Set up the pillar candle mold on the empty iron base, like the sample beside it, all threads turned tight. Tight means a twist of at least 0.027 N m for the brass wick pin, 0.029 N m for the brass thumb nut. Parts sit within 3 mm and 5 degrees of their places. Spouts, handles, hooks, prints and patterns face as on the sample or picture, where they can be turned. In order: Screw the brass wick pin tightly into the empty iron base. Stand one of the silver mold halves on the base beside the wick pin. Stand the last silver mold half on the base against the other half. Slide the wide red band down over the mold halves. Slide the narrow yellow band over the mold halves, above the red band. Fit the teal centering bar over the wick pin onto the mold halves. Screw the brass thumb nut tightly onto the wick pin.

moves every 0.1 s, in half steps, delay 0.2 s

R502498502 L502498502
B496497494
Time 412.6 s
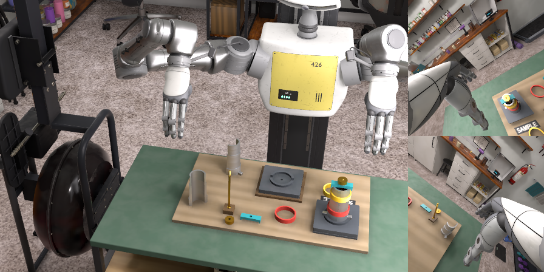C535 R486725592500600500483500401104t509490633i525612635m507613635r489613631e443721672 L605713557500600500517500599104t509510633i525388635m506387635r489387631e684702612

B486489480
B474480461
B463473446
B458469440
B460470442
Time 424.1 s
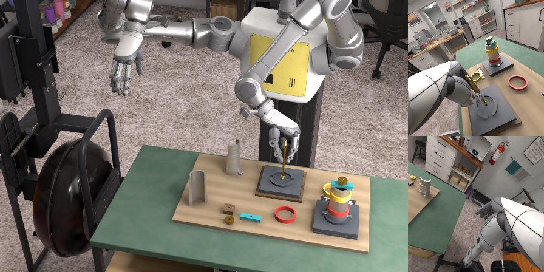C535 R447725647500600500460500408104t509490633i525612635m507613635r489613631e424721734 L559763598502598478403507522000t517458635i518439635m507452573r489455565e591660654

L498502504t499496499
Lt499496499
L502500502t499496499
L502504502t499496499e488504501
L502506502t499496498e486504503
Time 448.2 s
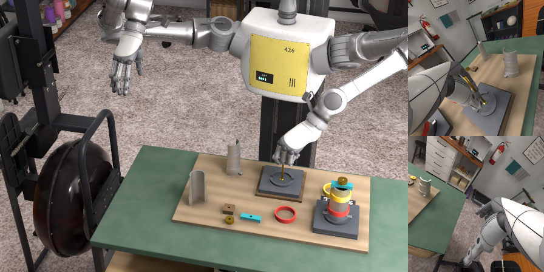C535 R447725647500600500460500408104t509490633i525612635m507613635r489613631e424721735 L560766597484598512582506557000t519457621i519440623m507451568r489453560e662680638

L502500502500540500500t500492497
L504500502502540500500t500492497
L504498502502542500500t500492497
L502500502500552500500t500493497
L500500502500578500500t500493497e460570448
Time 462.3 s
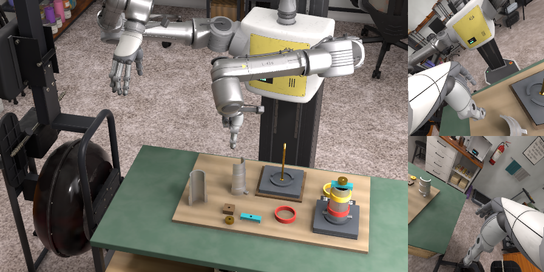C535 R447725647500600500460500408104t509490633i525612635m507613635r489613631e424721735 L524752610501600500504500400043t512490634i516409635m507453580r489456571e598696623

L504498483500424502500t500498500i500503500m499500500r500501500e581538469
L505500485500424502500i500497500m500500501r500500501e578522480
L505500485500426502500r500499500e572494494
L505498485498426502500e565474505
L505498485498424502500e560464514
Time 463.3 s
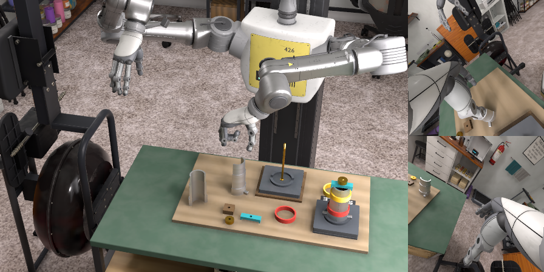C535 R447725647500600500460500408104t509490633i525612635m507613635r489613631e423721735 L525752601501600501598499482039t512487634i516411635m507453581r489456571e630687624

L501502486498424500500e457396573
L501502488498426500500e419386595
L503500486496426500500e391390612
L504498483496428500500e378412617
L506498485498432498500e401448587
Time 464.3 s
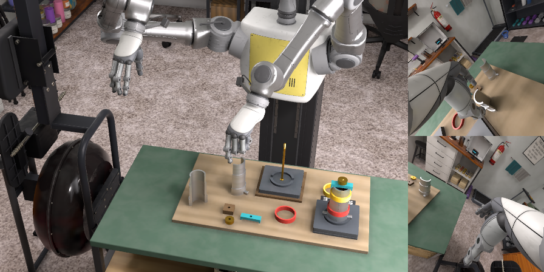C535 R447725646500600500460500408104t509490633i525612635m507613635r489613631e424721734 L526754593500600501556499583039t512487634i516411635m507453581r489456571e604655655

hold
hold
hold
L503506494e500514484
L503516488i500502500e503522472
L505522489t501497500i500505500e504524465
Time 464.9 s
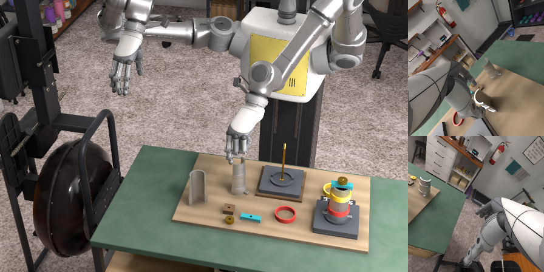C535 R447725647500600500460500408104t509490633i525612635m507613635r489613631e424721734 L525754593500600500555500584039t512487634i516411635m507453581r489456571e604655654

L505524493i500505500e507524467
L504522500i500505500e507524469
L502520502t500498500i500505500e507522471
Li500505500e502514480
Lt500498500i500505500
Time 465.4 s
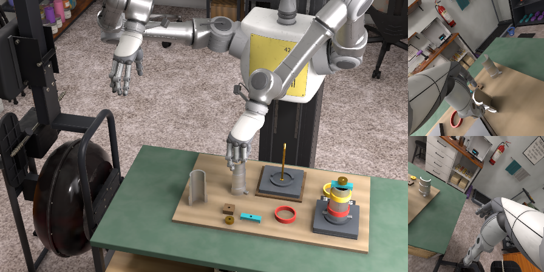C535 R447725647500600500460500408104t509490633i525612635m507613635r489613631e424721734 L526759591500600500555500584033t513485634i516417635m507453581r489456571e607660647

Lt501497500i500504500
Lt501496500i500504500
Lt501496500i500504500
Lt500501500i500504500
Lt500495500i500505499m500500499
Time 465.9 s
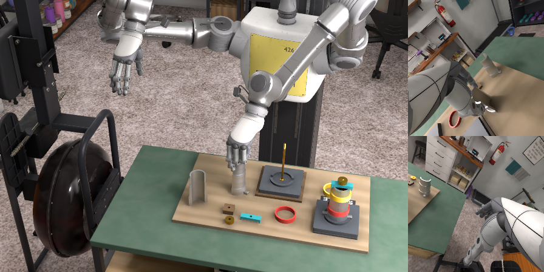C535 R447725647500600500460500408104t509490633i525612635m507613635r489613631e424721735 L525760591500600500555500584027t513481634i517423635m507453581r489456571e607661646

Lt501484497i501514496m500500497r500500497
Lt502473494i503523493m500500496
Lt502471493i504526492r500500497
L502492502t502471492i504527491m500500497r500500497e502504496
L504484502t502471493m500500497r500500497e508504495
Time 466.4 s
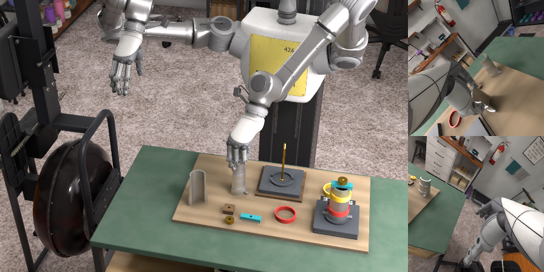C535 R447725647500600500460500408104t509490633i525612635m507613635r489613631e424721735 L526760591500600500555500584023t514479634i517426635m507453577r489456569e607661646

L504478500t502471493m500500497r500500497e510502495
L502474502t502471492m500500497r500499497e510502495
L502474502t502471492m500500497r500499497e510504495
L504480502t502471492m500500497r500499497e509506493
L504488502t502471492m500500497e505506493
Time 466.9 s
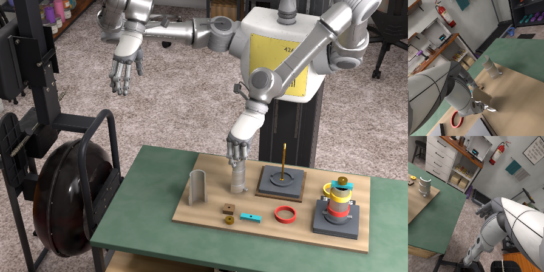C535 R447725647500600500460500408104t509490633i525612635m507613635r489613631e424721735 L526756591500600500555500584023t514479634i516426635m507453572r489456564e611660646

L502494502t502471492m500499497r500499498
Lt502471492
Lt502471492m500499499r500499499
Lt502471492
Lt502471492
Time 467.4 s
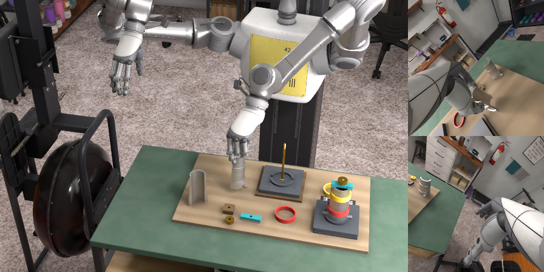C535 R447725647500600500460500408104t509490633i525612635m507613635r489613631e424721734 L525754591500600500555500584023t514478634i516426635m507452568r489454560e612661646

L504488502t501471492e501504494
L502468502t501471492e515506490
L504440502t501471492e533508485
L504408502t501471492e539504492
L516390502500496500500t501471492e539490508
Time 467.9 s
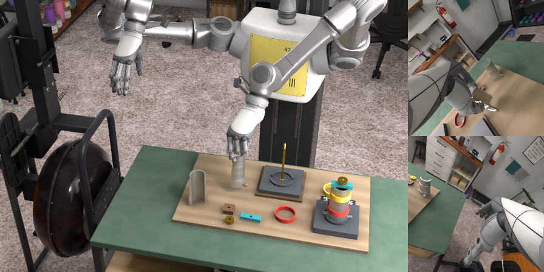C535 R447725647500600500460500408104t509490633i525612635m507613635r489613631e424721735 L525750591500600500555500584023t514478634i516426635m507452568r489454560e616661644

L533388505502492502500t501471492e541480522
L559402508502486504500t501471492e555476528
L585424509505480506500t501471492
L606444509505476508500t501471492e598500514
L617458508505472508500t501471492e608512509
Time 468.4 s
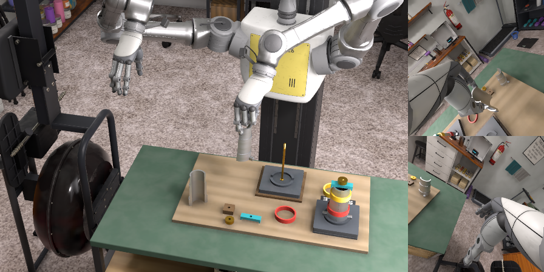C535 R446725647500600500460500408104t509490633i525612635m507613635r489613631e424721735 L534725592498600501548500588023t514478634i516426635m507452568r489454560e631656650

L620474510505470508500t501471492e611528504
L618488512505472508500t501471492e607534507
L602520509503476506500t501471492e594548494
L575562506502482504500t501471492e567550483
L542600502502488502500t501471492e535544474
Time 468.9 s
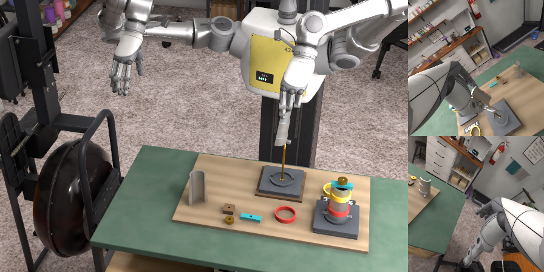C535 R447725647500600500460500408104t509490633i525612635m507613635r489613631e424721735 L562718595489599503526500597023t514478634i516426635m507452568r489454560e660663653

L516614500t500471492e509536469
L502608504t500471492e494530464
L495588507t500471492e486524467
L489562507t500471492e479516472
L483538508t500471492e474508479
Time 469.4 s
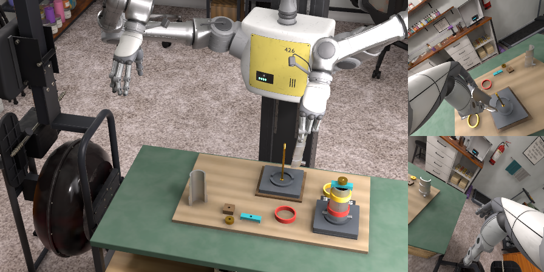C535 R447725646500600500460500408104t509490633i525612635m507613635r489613631e424721734 L569743595488599503519499598023t514478634i516426635m507451568r489454560e664673646

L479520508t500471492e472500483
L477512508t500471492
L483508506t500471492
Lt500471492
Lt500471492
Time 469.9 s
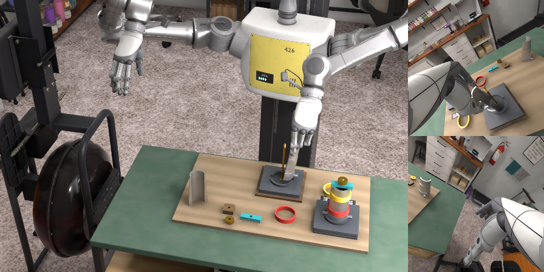C535 R447725647500600500460500408104t509490633i525612635m507613635r489613631e424721735 L564751597488599503519499598023t514478634i516426635m507451568r489454560e659673642

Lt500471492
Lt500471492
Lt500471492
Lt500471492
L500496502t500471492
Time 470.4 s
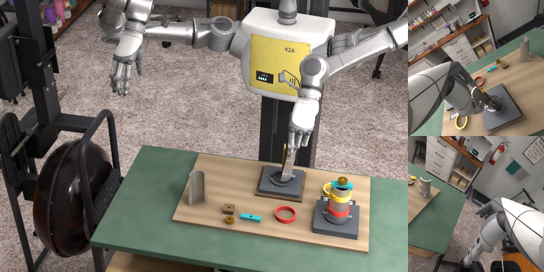C535 R447725647500600500460500408104t509490633i525612635m507613635r489613631e424721735 L563752597488599503519499598023t514478634i516426635m507451568r489454560e658673642

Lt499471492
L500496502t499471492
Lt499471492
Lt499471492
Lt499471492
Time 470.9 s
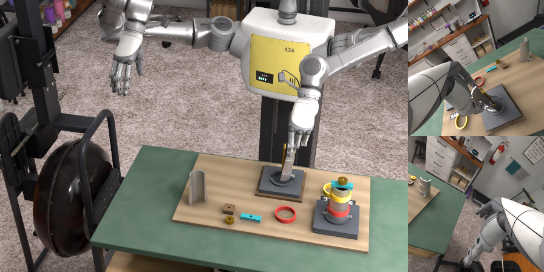C535 R447725647500600500460500408104t509490633i525612635m507613635r489613631e424721735 L563752597488599503519499598023t514479634i516426635m507452568r489454560e658673641

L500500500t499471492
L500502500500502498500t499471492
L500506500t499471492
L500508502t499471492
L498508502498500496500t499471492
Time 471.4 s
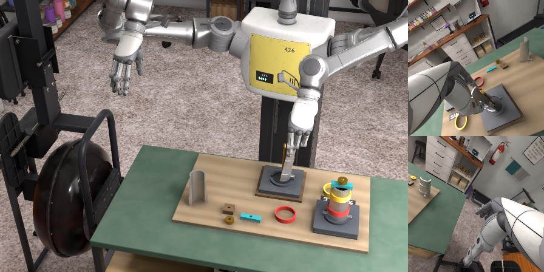C535 R447725647500600500460500408104t509490633i525612635m507613635r489613631e424721735 L563752596488599503520499598023t514479634i516426635m507452568r489454560e657673641

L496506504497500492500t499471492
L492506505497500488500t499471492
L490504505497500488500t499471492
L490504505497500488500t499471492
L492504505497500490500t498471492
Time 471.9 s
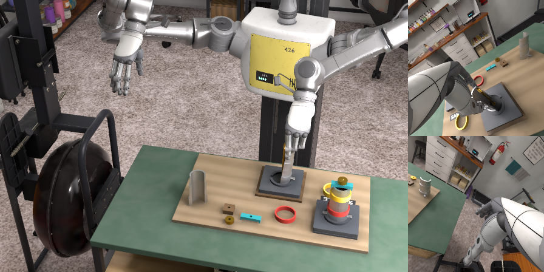C535 R447725647500600500460500408104t509490633i525612635m507613635r489613631e424721735 L562755597495600502520500598023t514478634i516426635m507451568r489454560e652672640

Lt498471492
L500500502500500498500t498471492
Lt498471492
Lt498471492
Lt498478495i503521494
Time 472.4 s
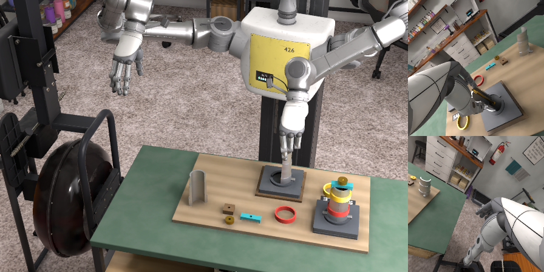C535 R447725647500600500460500408104t509490633i525612635m507613635r489613631e424721735 L560755597500600500520500598024t514479634i516426635m507452568r489454560e648670639

Lt499493499i501507499
Lt500501500i500499500
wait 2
Lt500501500i500500499
Lt499503500i500498500
Lt499506500i500492500m500501504r500501503
Lt499507500i500489501m500501506r500502506
Lt499503500i500492500m500500506r500503507
Lm500500507r500501506
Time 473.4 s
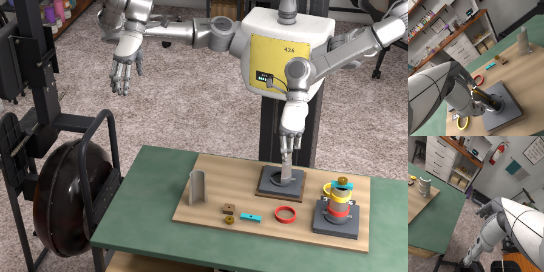C535 R447725647500600500460500408104t509490633i525612635m507613635r489613631e424721735 L560756597500600500520500598035t513486634i516416635m507453572r489455563e648670639

L502494500t500499500m500500506r500500505
L502480500r500500503
L498462500m500500502e497484514
L477448496500510500500r500500501e487480513
L453446489500524500500t500502500i501498500e472486505
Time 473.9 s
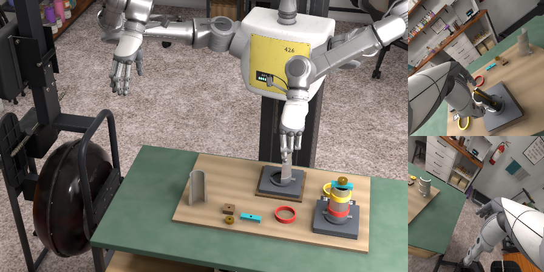C535 R447725646500600500460500408104t509490633i525612635m507613635r489613631e424721735 L560752597500600500520500598037t513486634i516412635m507453580r489456571e648669641

L423468478500536500500e452500485
L405494472500544500500i500499500e435514471
L394508469498548502500e426524462
L392510469498548502500
L394508471498548502500
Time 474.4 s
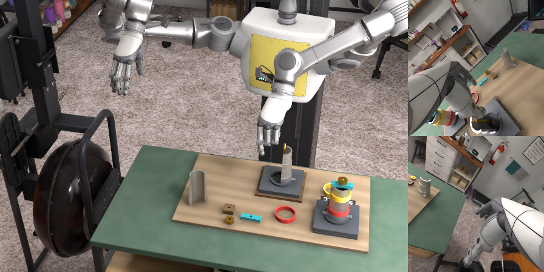C535 R447725646500600500460500408104t509490633i525612635m507613635r489613631e424721734 L540746591501600501550499587040t512488634i516411635m507453580r489456571e635669637

L394508471500548502500
L394508469500548504500
L394510469498548504500
L396514471498548502500
L403518472498546502500
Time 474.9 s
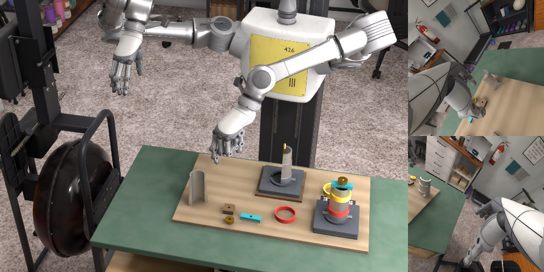C535 R447725647500600500460500408104t509490633i525612635m507613635r489613631e424721735 L512748582501600500581499558040t512488634i516411635m507453580r489456571e615681627

L429524479500534502500
L461526488500520502500
L485516495e476524499
L498504500498502502500
hold
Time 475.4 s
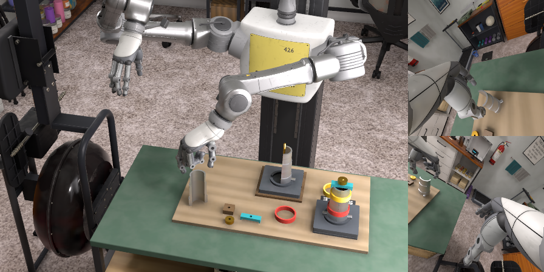C535 R447725646500600500460500408104t509490633i525612635m507613635r489613631e424721735 L496754577501600501593499535040t512488634i516411635m507453580r489456571e600696622

hold
L504508502
L504518502i500502500
L504522502t500497500i500506500
L504522502
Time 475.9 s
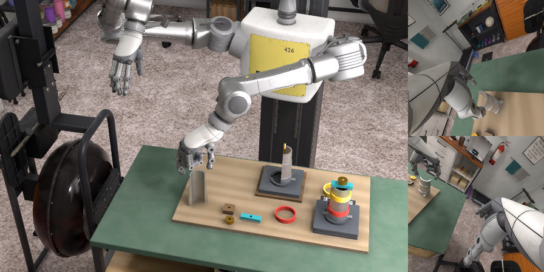C535 R447725647500600500460500408104t509490633i525612635m507613635r489613631e424721735 L495755577500600500594500535040t512488634i516411635m507453580r489456571e600696622

L502520502i500505500
L502518502t500498500i500505500
hold
Lt500498500i500504500
Lt501497500i500504500
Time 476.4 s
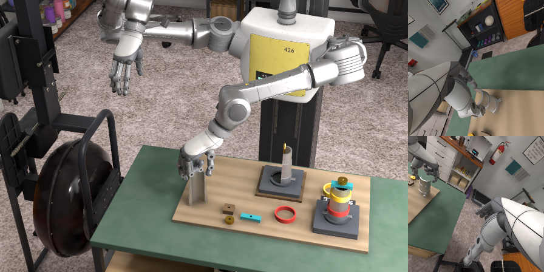C535 R447725647500600500460500408104t509490633i525612635m507613635r489613631e424721735 L495761577500600500594500535032t513485634i516420635m507453580r489456571e600698621

Lt501496500i500504500
Lt501496500i500504500
Lt500500499i500504500
Lt500494499i500504499
Lt501483497i502514496m500500497r500500497
Lt502472494i503523493
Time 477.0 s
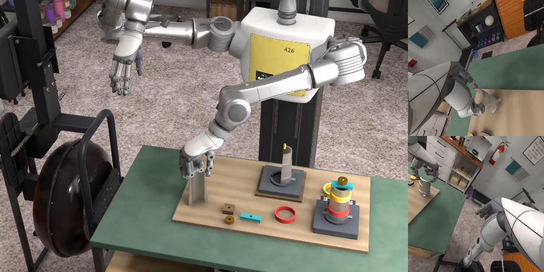C535 R447725647500600500460500408104t509490633i525612635m507613635r489613631e424721735 L495760577500600500593500535027t513482634i516425635m507453580r489456571e600698621

Lt502471493i503526492m500500496r500500497
L504492502t502471493i503527491m500500497r500500497
L502484502t502472493i504527491m500500497r500500497
L502476502t502471493m500500497r500500497
L502474504t502471492m500500497r500499497
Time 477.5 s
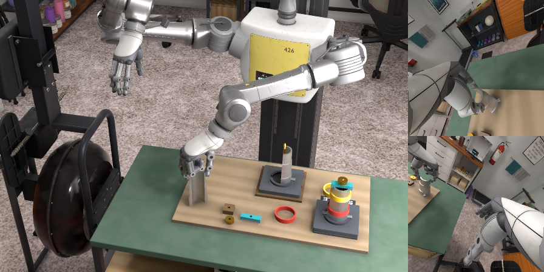C535 R447725647500600500460500408104t509490633i525612635m507613635r489613631e424721735 L495759577500600500593500536024t514479634i516426635m507453575r489456566e600698621

L504474502t502471492m500500497r500499497
L504478502t502471492m500500497r500499497
L504486502t502472493m500500497
L502492502t502472493m500499497r500499498
Lt502471493
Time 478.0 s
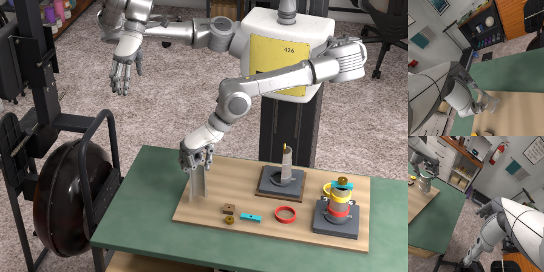C535 R447725647500600500460500408104t509490633i525612635m507613635r489613631e424721735 L496754577500600500593500535024t514479634i516426635m507452570r489455562e600696622

Lt502471492r500499499
L506498503t502471492
L519496508498492500500t501471492e511482505
L536492514498482500500t501471492e528460513
L563488528496466498500t501472493
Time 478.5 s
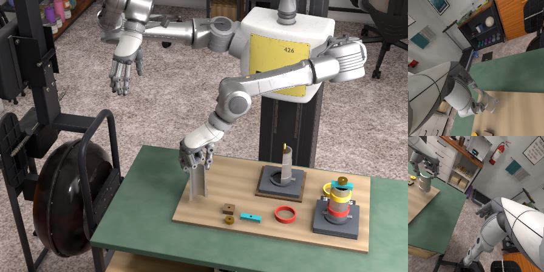C535 R447725646500600500460500408104t509490633i525612635m507613635r489613631e424721735 L496754578500600500593500537024t514479634i516426635m507451568r489454560e601695623

L586488537496454498500t501472493
L601486544496448496500t501471492
L603488543498444496500t501471492
L601488542497442494500t501471492i505527491
L601488542497442494500t501472493
